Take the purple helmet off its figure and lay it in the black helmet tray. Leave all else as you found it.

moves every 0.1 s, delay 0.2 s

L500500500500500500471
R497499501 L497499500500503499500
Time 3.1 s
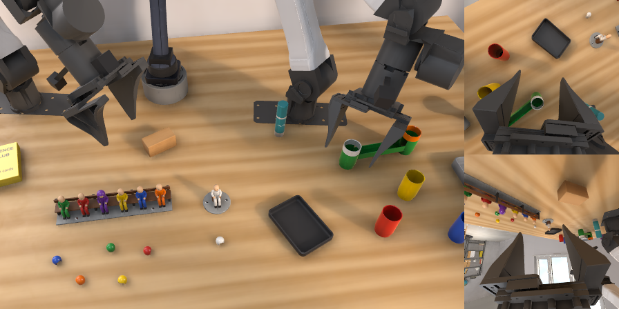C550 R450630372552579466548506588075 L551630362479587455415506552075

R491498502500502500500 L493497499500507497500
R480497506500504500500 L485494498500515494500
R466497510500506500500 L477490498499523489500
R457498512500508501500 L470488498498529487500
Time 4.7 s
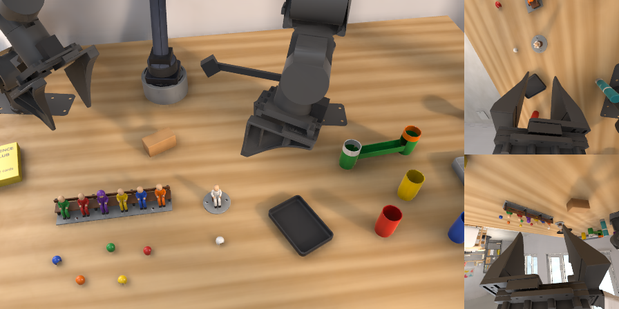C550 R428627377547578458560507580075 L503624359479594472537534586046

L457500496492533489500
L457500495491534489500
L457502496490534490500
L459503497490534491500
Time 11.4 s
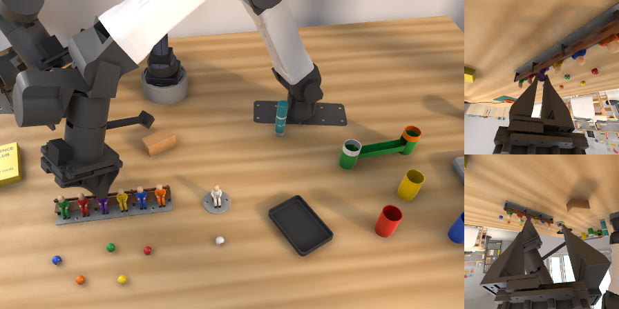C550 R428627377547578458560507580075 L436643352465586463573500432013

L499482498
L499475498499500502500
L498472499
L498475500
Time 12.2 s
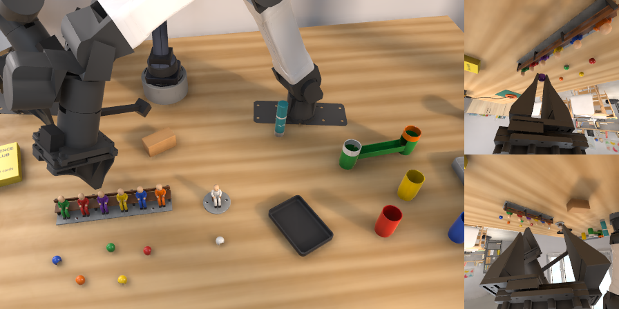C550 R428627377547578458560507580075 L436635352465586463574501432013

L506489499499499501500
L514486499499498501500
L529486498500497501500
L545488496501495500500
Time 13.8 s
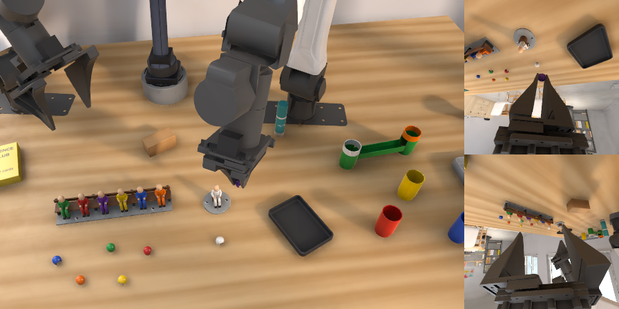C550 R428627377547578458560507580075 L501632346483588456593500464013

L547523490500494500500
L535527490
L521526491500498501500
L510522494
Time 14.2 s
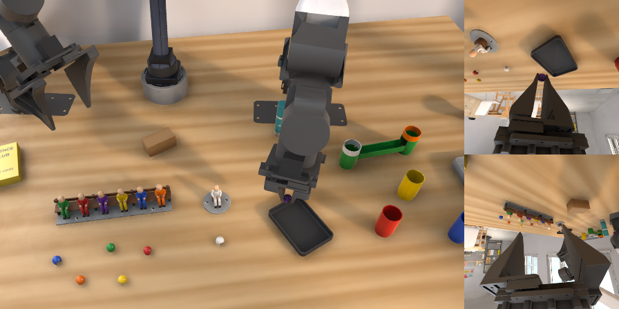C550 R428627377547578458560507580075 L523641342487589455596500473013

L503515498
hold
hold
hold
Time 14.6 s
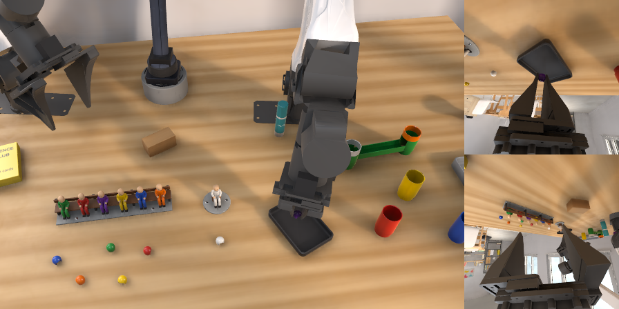C550 R428627377547578458560507580075 L525646340487588455596500474013

hold
L500507500
L500510499
L501514498
L501516498
L501514498
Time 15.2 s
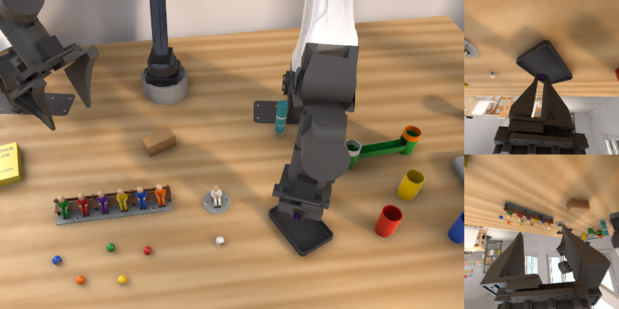C550 R428627377547578458560507580075 L525647340487588455596500474013

L500510499
L500507500
hold
hold
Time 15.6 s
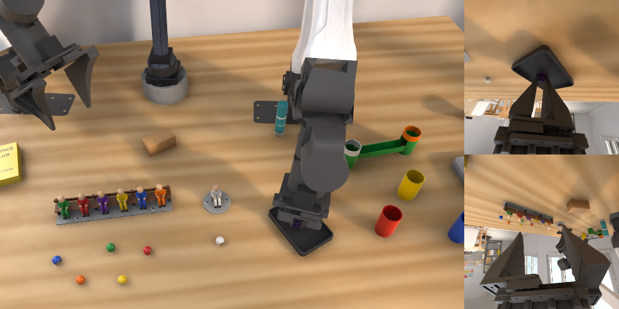C550 R428627377547578458560507580075 L525651339488588455597500474013

hold
hold
L500505502501501500518
hold
hold
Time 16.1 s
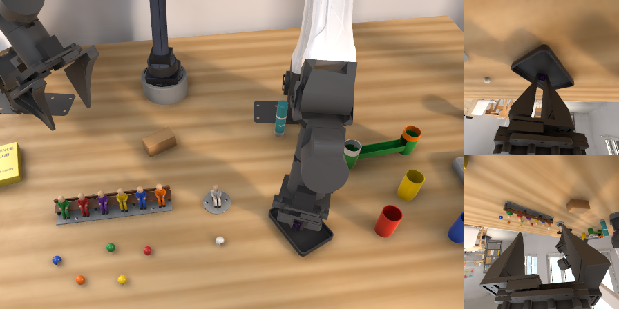C550 R428627377547578458560507580075 L525651339487588454596500474015

hold
L501502503501500500500
L501497502
L502488503
L502475504500500500500
L502462504
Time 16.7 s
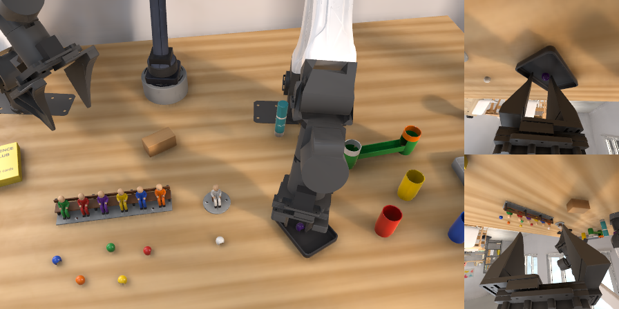C550 R428627377547578458560507580075 L526651339487588455596500474031

L503454507496501501500
L504455512
L505462515
L504472513
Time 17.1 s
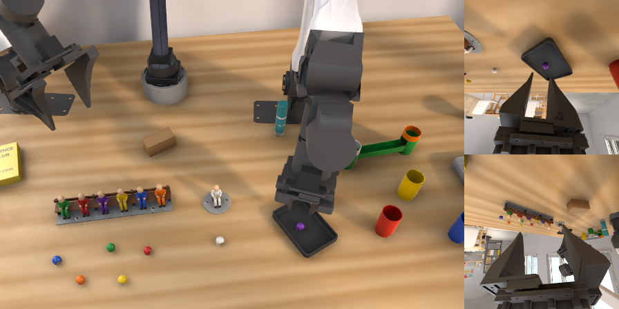C550 R428628377547578458560507580075 L527638342487588454596500473031

L503480508
L501486504499500500500
hold
hold
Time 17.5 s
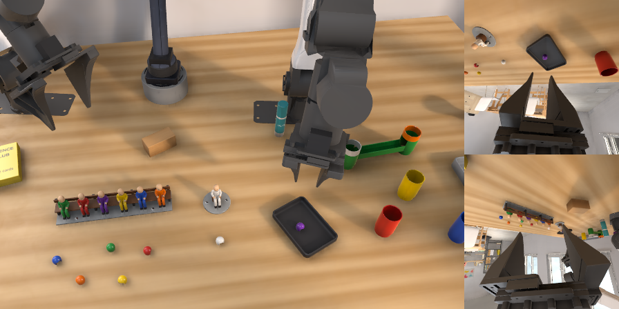C550 R428628377547578458560507580075 L528629347487588454596500473031

L501495499
hold
L500495499
hold
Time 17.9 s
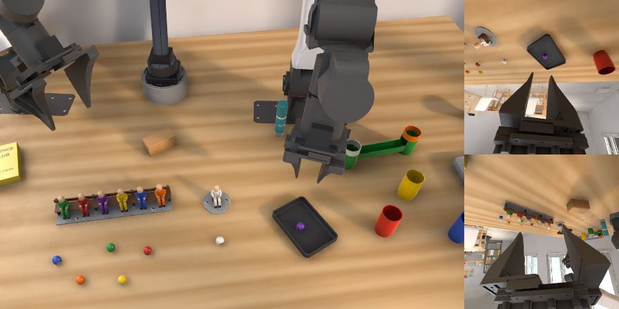C550 R428628377547578458560507580075 L528628347487588454596500474031

hold
hold
hold
hold
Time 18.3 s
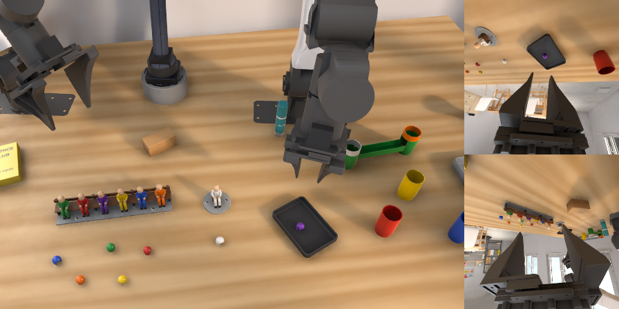C550 R428628377547578458560507580075 L528628347487588454596500474031

hold
hold
hold
hold
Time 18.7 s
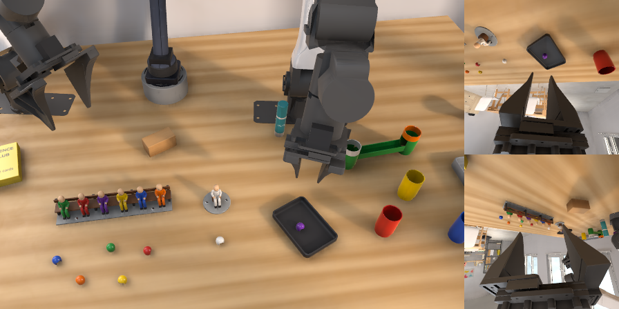C550 R428628377547578458560507580075 L528628347487588454596500474031

done
